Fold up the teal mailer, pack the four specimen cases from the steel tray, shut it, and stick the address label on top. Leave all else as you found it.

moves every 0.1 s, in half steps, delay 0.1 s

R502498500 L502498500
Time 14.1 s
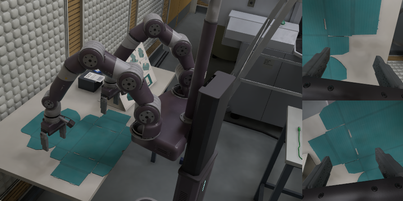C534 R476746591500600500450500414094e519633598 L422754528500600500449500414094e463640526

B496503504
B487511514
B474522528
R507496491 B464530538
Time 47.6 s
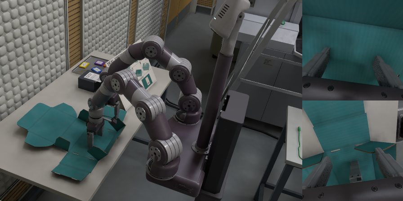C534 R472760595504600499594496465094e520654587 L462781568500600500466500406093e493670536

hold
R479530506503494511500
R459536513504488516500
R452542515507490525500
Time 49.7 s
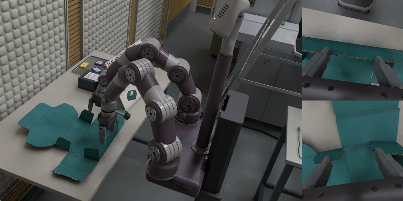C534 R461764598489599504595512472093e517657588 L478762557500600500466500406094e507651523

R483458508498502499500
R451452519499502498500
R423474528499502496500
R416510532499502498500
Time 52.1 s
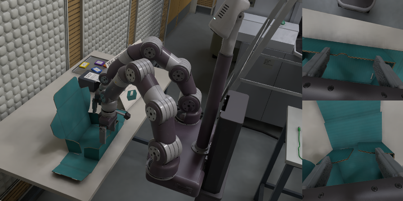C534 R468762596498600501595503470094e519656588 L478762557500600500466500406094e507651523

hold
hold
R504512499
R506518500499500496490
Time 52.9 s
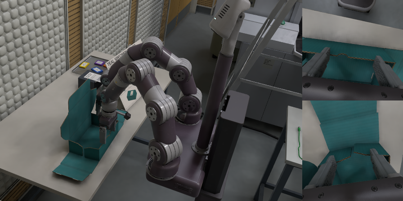C534 R470763596498600501595502470074e519656588 L478762557500600500466500406094e507651524

R498522493 L495482494
R499522496 L488458484
L463454448504500499500
L439470409507498498460
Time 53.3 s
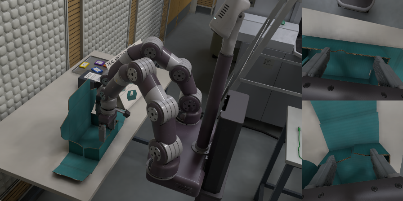C534 R470763595498600500595502470073e519656587 L476756555500600501465501406094e508649521

L424488388507498496460
L421498385507498496460
L421504383509496498460
L421504383509496498460
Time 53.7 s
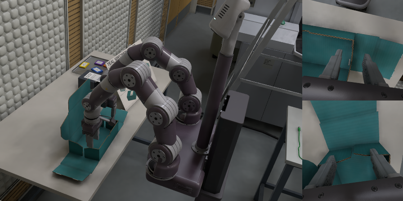C534 R470763595498600501595502470073e519656587 L463754535503600506467507406045e503646508

L421504383509496498485
L423508386507498496500
L429526392507498498500
L438554405504498499500
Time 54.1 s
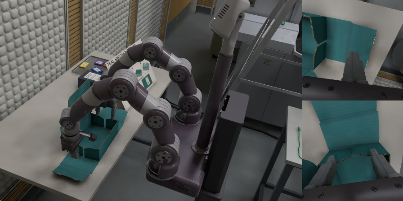C534 R470763595498600501595502470073e519656587 L446755509505599515469516406000e493650495

L460594436502498501500
L480618467
L495598490
L498560499
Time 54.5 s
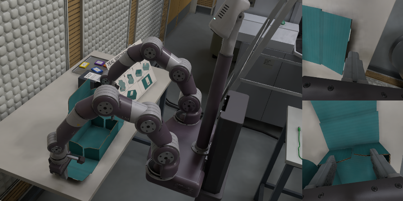C534 R470763595498600501595502470073e519656587 L439775497506598518471519406000e480662488

L501528502
hold
hold
hold
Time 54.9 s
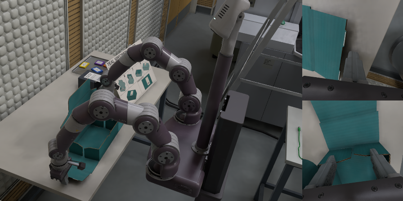C534 R470763595498600501595502470073e519656587 L439780497505598517471518406000e477667487

hold
L497500503
L494502505
hold
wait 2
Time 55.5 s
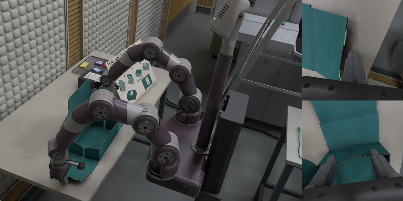C534 R470763595498600501595502470073e519656587 L438780497505598517471518406000e476668488

L505498512
L511498520501498498500
L510488522509498496500
L505478518516500494500
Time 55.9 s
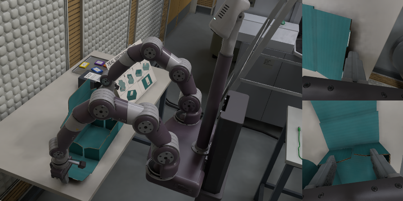C534 R470763595498600501595502470073e519656587 L439780499505598517471518406000e477667489

L504468522514500496500
L508464529
L511462541
L513466550
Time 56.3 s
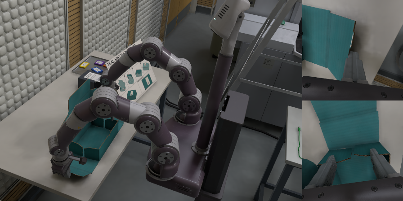C534 R470763595498600501595502470073e518656587 L441774503507597525472526408000e479664488

L516474559
L516480565
L517480563504500499500
L515476556507500498500
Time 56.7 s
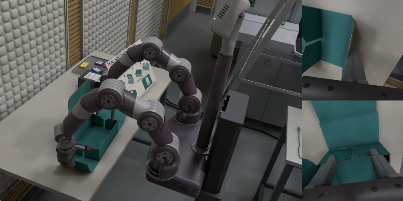C534 R470763595498600500595502470073e518656587 L444768514507597525472526408000e484659495

L512476545509500496500
L507478533511500497515
L506480529511500497500
L506484529509500496524
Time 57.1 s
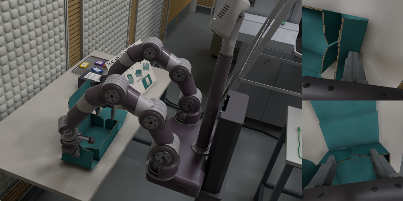C534 R470763595499600500595501470074e518656587 L447763523509595530472531409006e487656497

L507492533509500496500
L508500536511500497515
L508506536511500497500
L510510538509500496515
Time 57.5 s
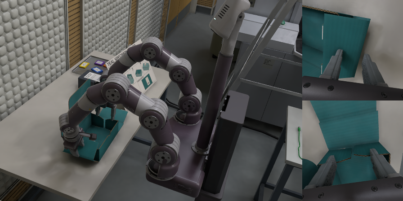C534 R470763595498600500595502470073e518656587 L449761529511592537473538412045e487656499

L513510550
L516508561
L518508561495500503500
L516512553486500504500
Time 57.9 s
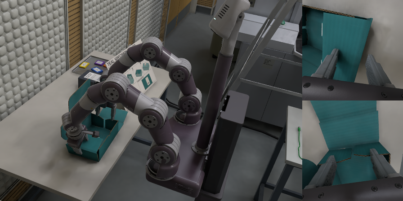C534 R470763595498600500595502470073e518656587 L452763539512591540474542413060e487658503

L510518530473500507500
L504524509462500510496
L498530499457500512500
L499532496457500510480
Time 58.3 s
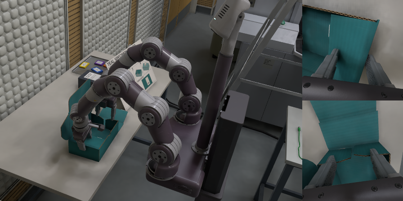C534 R470763595499600500595501470074e518656587 L454765545509596528472529408060e490657512

L511530491468502495500
L525530486479502479503
L535534479486500471500
L536530477486500469504
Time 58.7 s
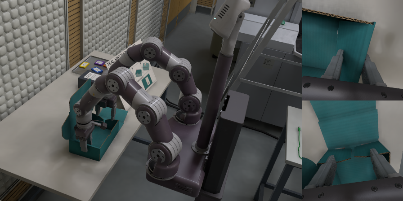C534 R470763595499600500596501471074e518656587 L456771543510600501471504404043e488661519

L536526477485500466500
L533524478486502469500
L519516478491502481500
L505508483496500493460
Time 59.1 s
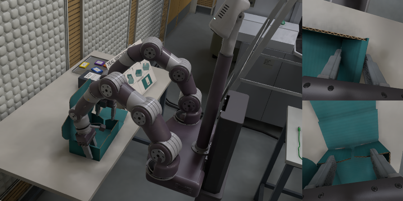C534 R470763595499600500596501471074e518656587 L463776539531595491471501404047e483668521

L497502489499500498460
L499502489498500499466
R496500499500500500500 L499500504498500501500
hold
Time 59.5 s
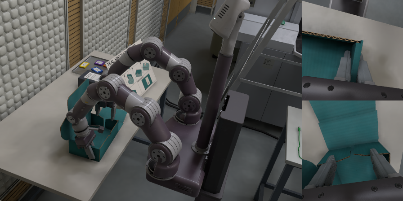C534 R470763595499600500596501470074e518656587 L464777536535593490471501404013e481669520

L500500506502500501500
hold
hold
R502506501 L501506502502498501509
L502510501
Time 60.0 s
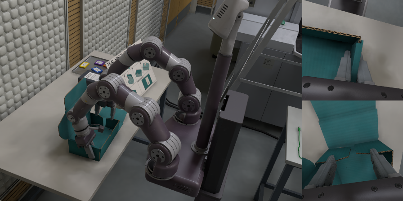C534 R469762595499600500596501471074e519656587 L464777537534593490470500404013e482669521

R502508501 L502518501
R502510501 L502522501500498500509
R502512501 L502528501
R502514501 L504526501
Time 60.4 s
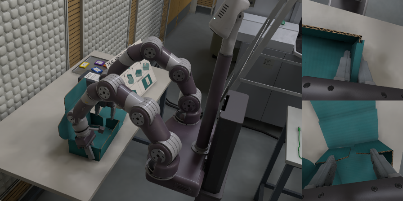C534 R469762595499600500596501470074e519656587 L464778537534594490471500404014e481670521

L504524501
hold
hold
hold
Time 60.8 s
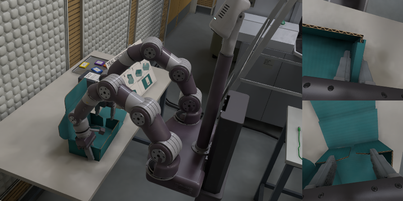C534 R469762595499600500596501471073e518656587 L463779537530595491471500404014e481670521

R507484506
R516460517498508499460
R537456546496544499460 L509518498
R562472574491582495460
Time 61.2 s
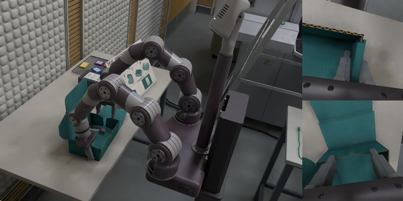C534 R471759596499600499595501469059e521654588 L463780537530595491471500404014e482670521

R576490589488606492466
R578500591486614492500
R578502591486618490500
R574508590488616490500
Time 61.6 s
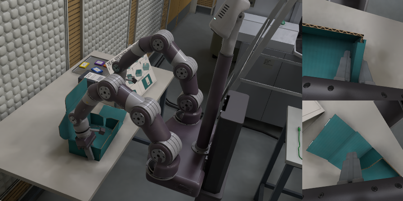C534 R485755613500600491554493416000e530649597 L463780538530595491471500404014e482670521

R564534581490608491500
R548564570490594493500
R525590549493558494500
R508602529
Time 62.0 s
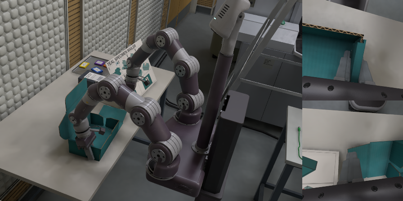C534 R498760628496599484488484402000e535652610 L463780538530595491471500404014e482670521

R499584512502504499500
R497556503
R496526501
hold
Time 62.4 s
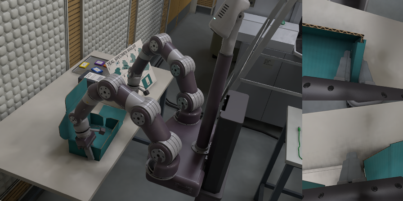C534 R500779633495598483471482406000e529663618 L463780538530595491471500404014e482670521

hold
hold
R489498486500498500500 L509514496
R480494477499496502500 L509512496
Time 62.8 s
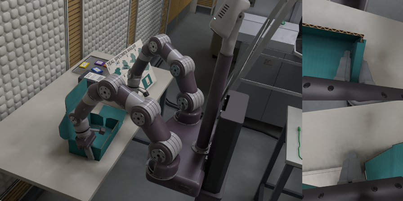C534 R499780633495599484471483406000e529664618 L463780538530595491471500404014e482670521

R482488476491498504500
R491480481484500506500
R494474477486500504500
R492468471
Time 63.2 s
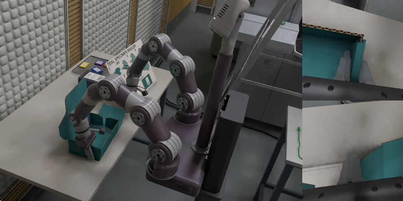C534 R497777629493597477473476407000e529663617 L463780538530595491472500404014e482670521

R489466459
R486470448
R482474441
R479478438498500499500
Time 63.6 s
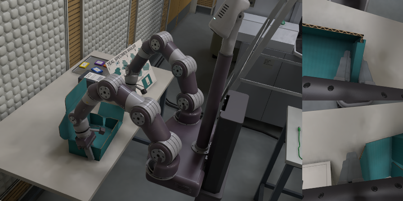C534 R494770621492597476473475407000e530658612 L463780538530595491472500404014e482670521

R476478441494500500500 L507512496
R471476448491500502500
R468476461491500504500
R468476474490500505515 L507512496
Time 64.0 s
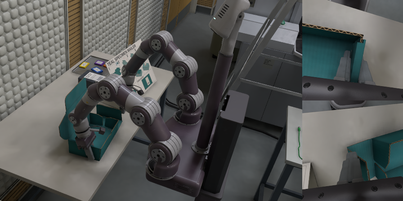C534 R489765610492596473473472408000e529654605 L463780538530595492472500404014e482670521

R469480478488500505500
R469486476489500503521
R470492475491500504500
R470496473491500504515
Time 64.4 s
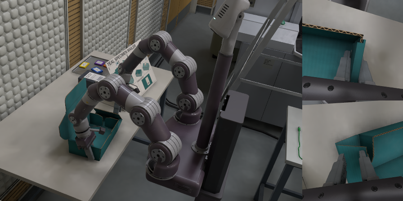C534 R483762605490594466474465410030e528654603 L463780538530595492472500404014e482670521

R473504471491500504500
R472510469491500504515
R471508456
R473508442
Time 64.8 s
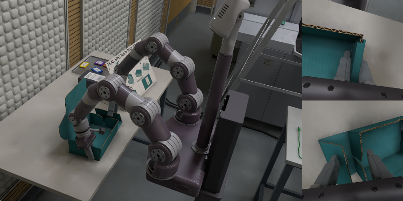C534 R477763599488591460475459413060e525656602 L463780538530595492472500404014e482670521

R478508439504500499500
R484512449511500497500
R492518471525500493500
R499522489539500488496
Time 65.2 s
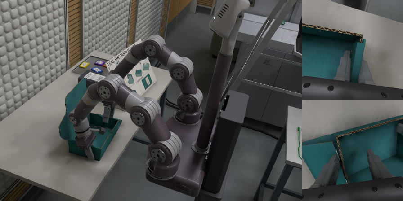C534 R473765588490593466474464410060e521657596 L463780538530595492472500404014e482670521

R501524502543500488500
R502526507539500486484
R508526507523500480500
R517526505506500471503
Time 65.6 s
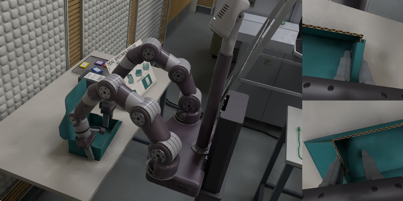C534 R474770588499600493472493404040e517657587 L463780538530595492472501404014e482670521

R521526506497500468500
R523526507496498465504
R524526505496498465500
R524524505495500467500
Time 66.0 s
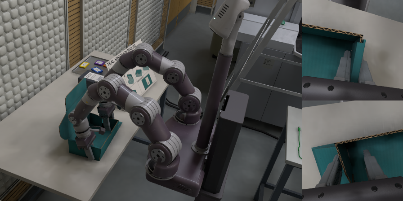C534 R478775589523597492472499404047e510665587 L463780538530595492472501404014e482670521

R518516509495500480500
R511510514498500491460
R507506510499500498460
R503502503498500499464
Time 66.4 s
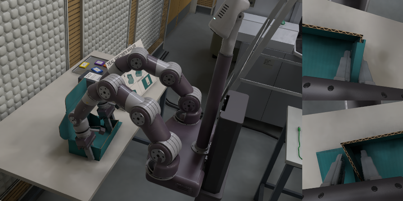C534 R480777591534594491472501404036e505671589 L463780538530595492472501404014e482670521

R503504497
R501502496
R501500496
hold
hold
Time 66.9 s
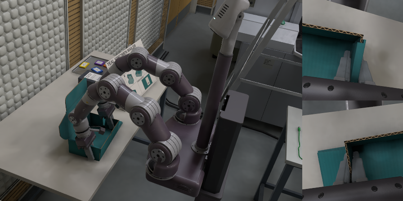C534 R481777592535593491474501404006e505671590 L463780538530595491471500404014e482670521

hold
R496488499499504502524
R492474498501504504500
R487448500505502520500
R484428504510500538500
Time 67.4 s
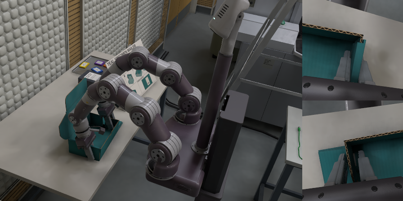C534 R480775592534594491473501404030e506669589 L463780538530595491471500404014e482670521

R482414505513500548500
R485412510509502548540
R501422534482506547540
R521436562451508546534
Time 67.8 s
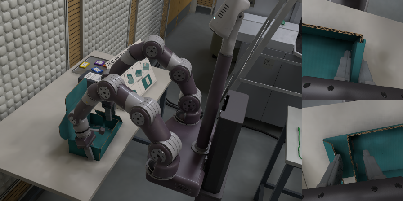C534 R477761593508600498472500404045e523652586 L463779538531595491471500404014e481670521

R531458586436508548500
R531480588439508547500
R516492559461506532500
R504498522485502514500
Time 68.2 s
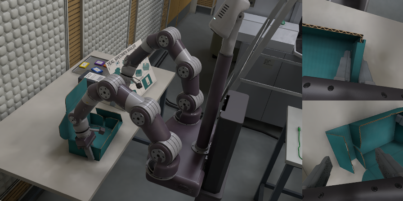C534 R482749608471588462474454415094e537648603 L463779538531595491471500404014e481670521

hold
hold
L507512496498502491500
hold
